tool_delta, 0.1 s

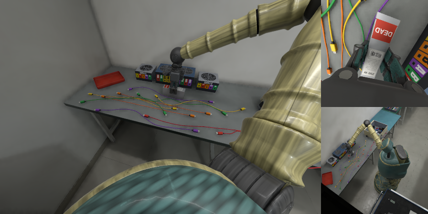R 97 465 613, 0 100 0, 32 0 95, 40. Base. Head -27 46. Camera 527, 0 72 69, 100 0 0

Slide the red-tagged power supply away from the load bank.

R500499499500500500514 B500500500 E501500
